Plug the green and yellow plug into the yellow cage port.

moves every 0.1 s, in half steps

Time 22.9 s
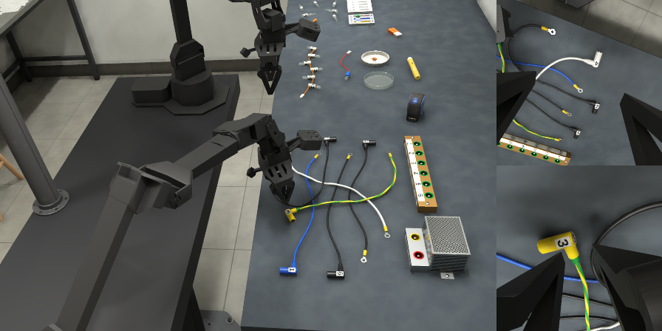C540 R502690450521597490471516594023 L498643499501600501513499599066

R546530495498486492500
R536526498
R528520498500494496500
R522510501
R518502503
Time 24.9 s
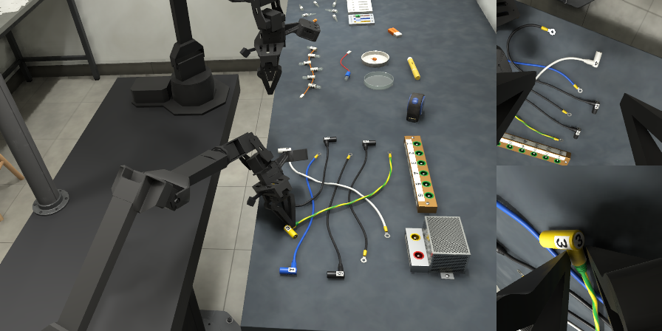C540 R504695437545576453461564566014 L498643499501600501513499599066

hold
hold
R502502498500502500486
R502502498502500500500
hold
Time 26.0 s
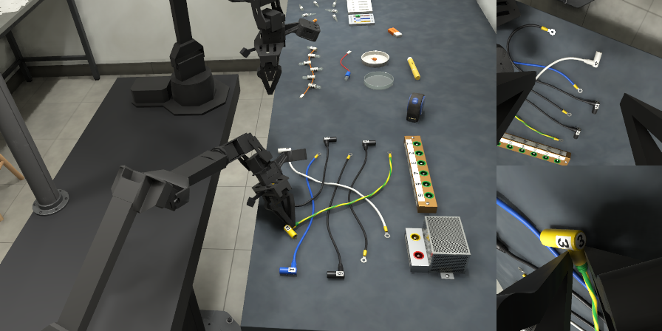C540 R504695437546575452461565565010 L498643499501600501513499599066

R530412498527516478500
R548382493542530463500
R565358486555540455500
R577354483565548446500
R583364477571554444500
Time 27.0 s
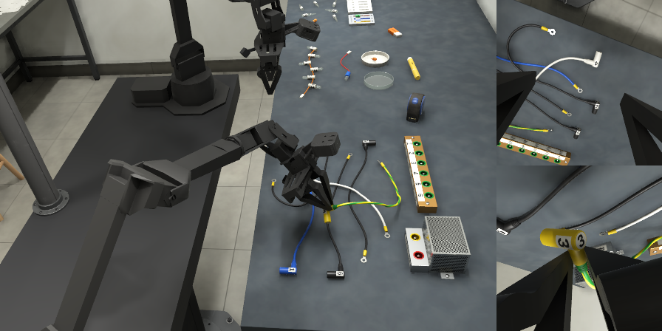C540 R526676429560574470536508593010 L498643499501600501513499599066

R588412469579558449500
R590434469579558453500
R594456470578556457500
R596464468580554459500
R596468466580554459500
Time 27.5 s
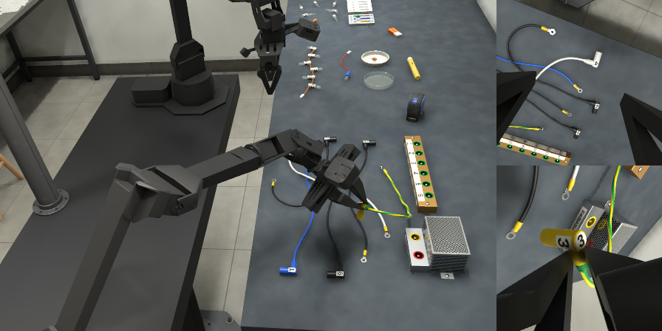C540 R542672423570569480564453561010 L498643499501600501513499599066

R594474468576550463500
R588484471570546468500
R579490475560536472500
R569492478551530477500
R553492485537520482500
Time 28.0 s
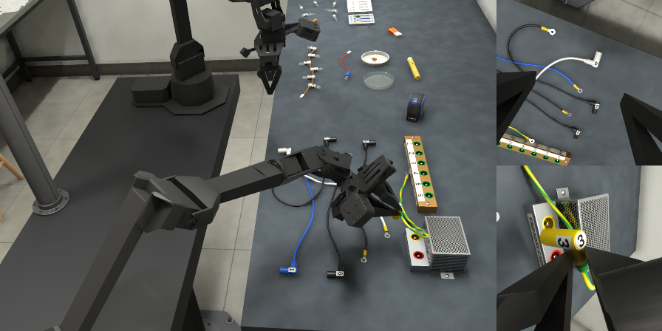C540 R557673418577563488564424511010 L498643499501600500513499599066

R539490490525514486500
R526488494
hold
hold
hold
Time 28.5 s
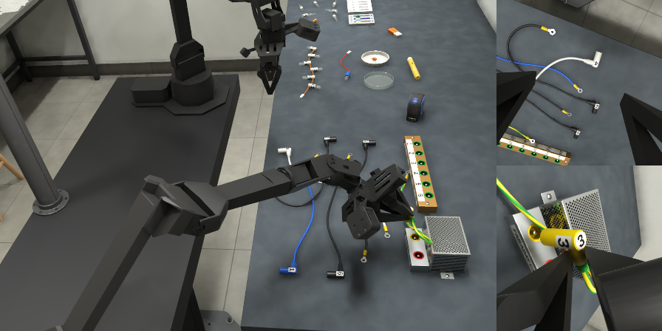C540 R561674417578561489561421499010 L498643499501600500513499599066

R510498499498496496500
R512516497492492496500
R516526497490490497500
R518528497488490497500
R518522497490492497500
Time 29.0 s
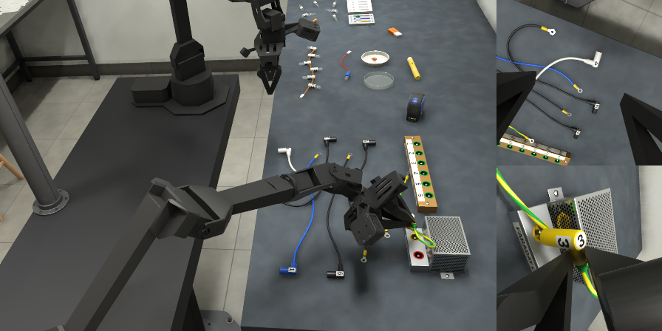C540 R563680416579560489561421506010 L498643499501600500513499599066

R518514499494494496500
R516502499
R514494499498496496500
R512488499
hold
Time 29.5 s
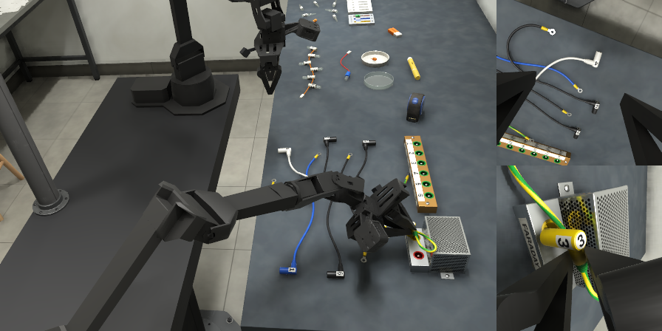C540 R564684416579560489561422510010 L498643499501600500513499599066

hold
hold
hold
hold
R510478501502500494500
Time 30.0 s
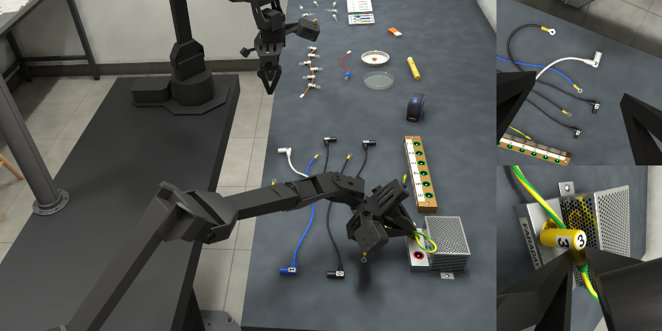C540 R564684416579560489561422510010 L498643499501600500513499599066

R516480501
R524482501
R526482498502500494500
R522482499
hold
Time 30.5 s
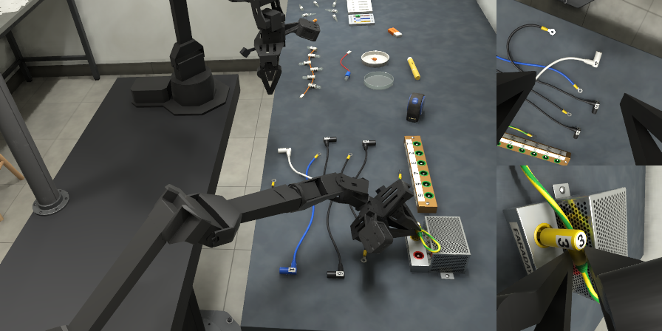C540 R566685416580559489560421510010 L498643499501600500513499599066

R512480499
hold
hold
hold
hold
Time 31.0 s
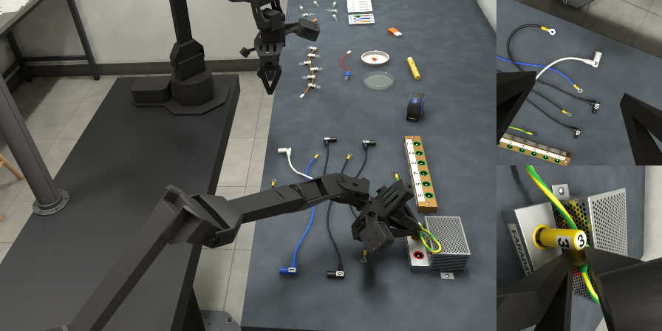C540 R566685416580559489560421510010 L498643499501600500513499599066

hold
R510480497500502496500
R510484497498500494500
R508494498498500496500
R506506498498500498500
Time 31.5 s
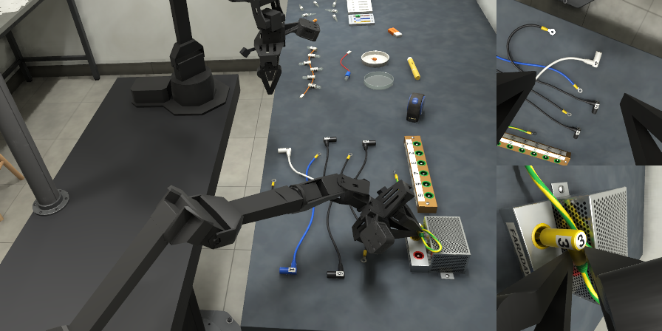C540 R567685416580559489560421511010 L498643499501600500513499599066

R500520498498500500500
R494534500498498502500
R485560509498496508500
R471586518497494512500
R461606522497494516500
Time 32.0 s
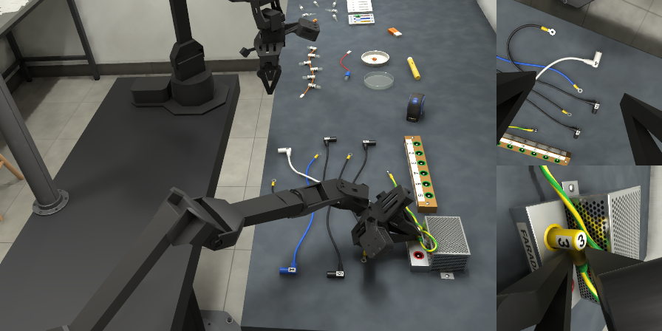C540 R567688416580559489560421511010 L497643499501600500513499599066

R454624527495494518500
R448626529495492520500
R442628532493492522500
R442628533
hold
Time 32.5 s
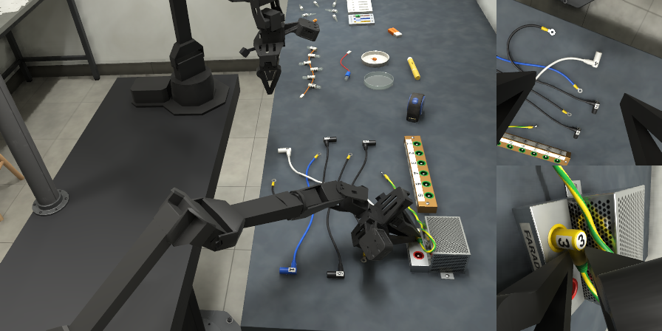C540 R567689416580559489559420511010 L498643499501600500513499599066

hold
R475538518498496508500
R502462506504498494500
R510434503505500490500
R510424505
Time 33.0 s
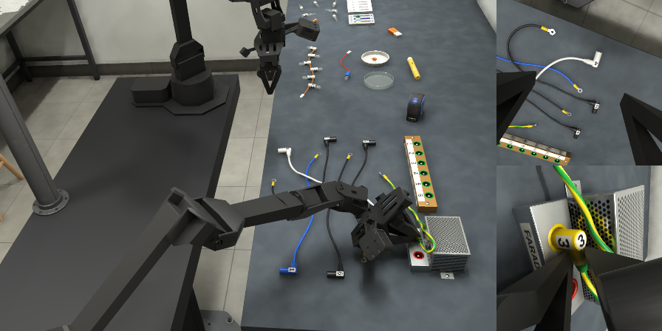C540 R567689416581558490559420511010 L497643499501600500513499599066

R510420507505500490500
L500476502
hold
hold
R510422505505500490510
R510424505
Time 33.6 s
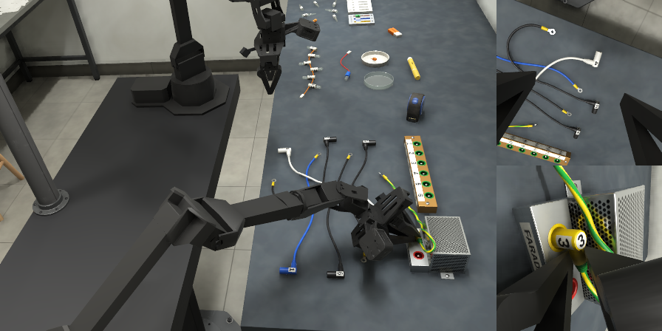C540 R566689416580559489559420511019 L498643499501600500513499599066

R508422506
R502418508
R485408511
R463392518
R446374531
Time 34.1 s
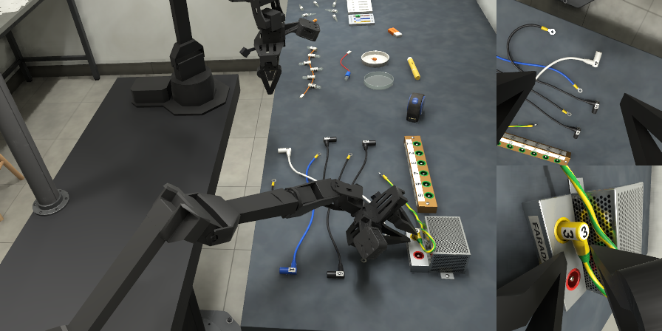C540 R563687416580559489560421511020 L498643499501600500513500599066

R436366540
R444374539
R458390533507500490500
R475408522 L500476502494500496500
hold
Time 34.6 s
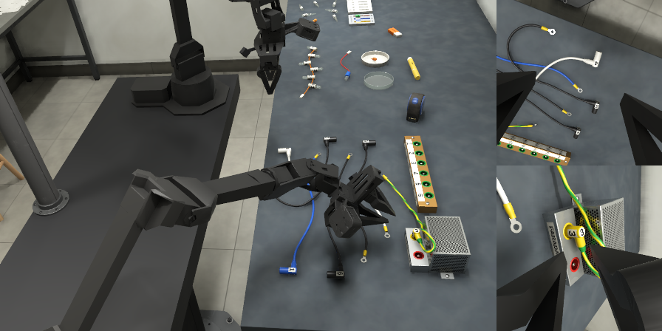C540 R553678421581558489559420511020 L498643499501600500513500599066

hold
R502430506
hold
hold
hold
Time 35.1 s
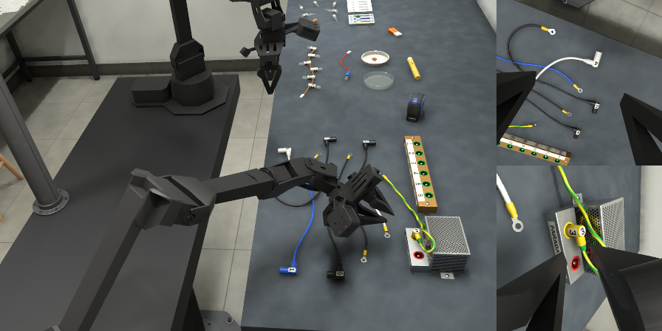C540 R553678421581558489559420511020 L498643499501600500513500599066

hold
hold
hold
hold
hold
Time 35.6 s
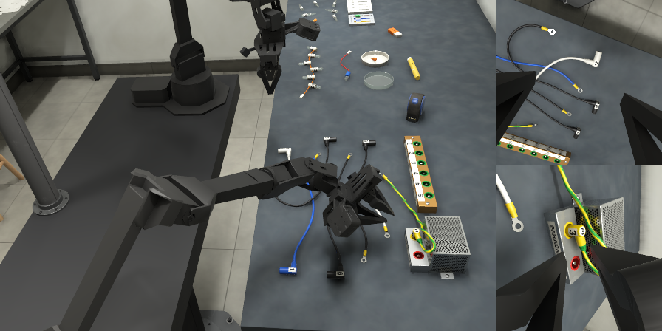C540 R553678421581558489559420511020 L498643499501600500513500599066

done
